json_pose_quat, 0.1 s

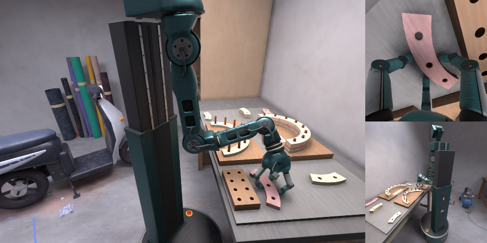R 387 125 32, 0 0 -100, -94 34 0, 68, tips 0 -42 152, 37 21 152, -37 21 152. Base. Camera 449 -486 573, -56 70 -43, 79 61 -5
{"arm": {"position": [0.387, 0.125, 0.032], "rotation": [0.000, 0.575, -0.818, 0.000], "gripper": 0.068, "thumb": [0.000, -0.042, 0.152], "index": [0.037, 0.021, 0.152], "middle": [-0.037, 0.021, 0.152]}, "base": [0.000, 0.000, 0.000]}

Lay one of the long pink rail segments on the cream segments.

{"arm": {"position": [0.387, 0.124, 0.030], "gripper": 0.042, "thumb": [0.000, -0.028, 0.149], "index": [0.019, 0.010, 0.147], "middle": [-0.019, 0.010, 0.147]}}
